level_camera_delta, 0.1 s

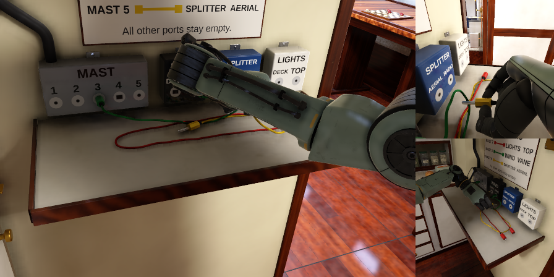R 105 362 745, 0 79 62, 97 -16 20, 2, tips 19 40 129, 24 68 131, 8 54 76, -14 52 67. Camera 415, 3 52 85, 100 -6 0

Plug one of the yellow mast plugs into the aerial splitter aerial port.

R503500480482503496498t506523488i505478485m500500500r500500499
